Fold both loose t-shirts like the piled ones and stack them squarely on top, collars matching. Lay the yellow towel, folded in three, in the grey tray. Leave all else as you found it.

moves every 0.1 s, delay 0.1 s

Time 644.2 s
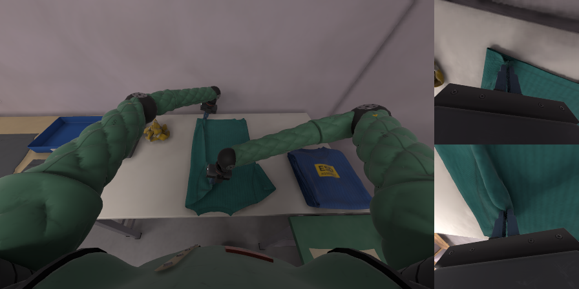C550 R493679331466594500594534500005e629586338 L478680461466594500594534501004e427585362 E500549

hold
L498498499500500500500
hold
hold
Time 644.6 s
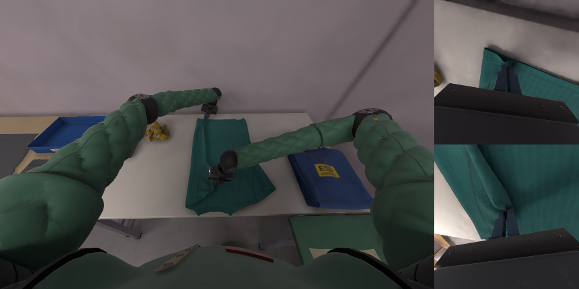C550 R493679331466594500594534500005e630587337 L478680461466594500594534501004e428586362 E500549

R500499499
hold
hold
R498500498
hold
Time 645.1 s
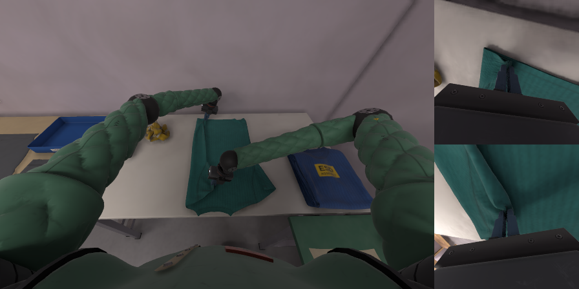C550 R493679331466594500594534500005e630587337 L478680461466594500594534501004e427586362 E500549

hold
hold
R500498499501500496508e491494507 L500498498500500495510
R500497499501500491523e481490514 L500497498500500491524
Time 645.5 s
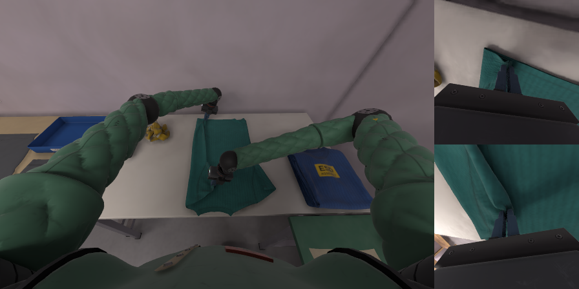C550 R493679331468595500595532500005e628587338 L478680461468595500595532500008e426586362 E500549

R499496499500500488500 L498497499500500488500
R499496499500500487515 L500497499500501487514
R500497499500500488500 L500496499500500488500
R501497499500500488514 L502496498500500488514e496508497
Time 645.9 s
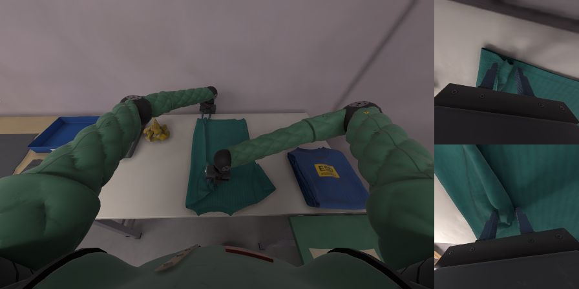C550 R493678331484599500599516500042e619582345 L479679461485599500599515500042e418587360 E500549

R502496499501500488500 L501496498500500488500e496506498
R501497498501500488500 L501497499500500488500e498509497
R500505498 L500504499
R500512499500500497496e492506502 L501513498500500497496
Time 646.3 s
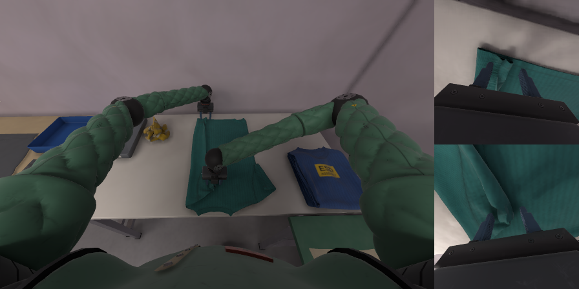C550 R494679331499600501600501500056e610580350 L479680461500600500600500500056e412588359 E500549

R507511500e502504498 L506511498
R512503500500500500492e509499496 L512502499501500500495
R514499499e513497495 L515497499
R514498498500500500496 L514497499500500500495
